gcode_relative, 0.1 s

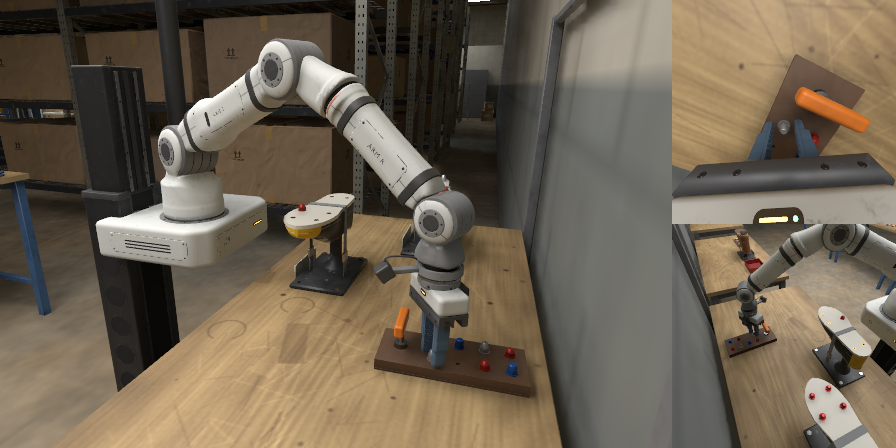R 679 -265 36, 0 0 -100, -51 86 0, 29. Camera 717 -894 442, -29 91 -30, 95 31 0

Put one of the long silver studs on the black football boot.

G91 G1 X0.0 Y0.0 Z0.0 A0.0 B0.0 C0.0 S0.0
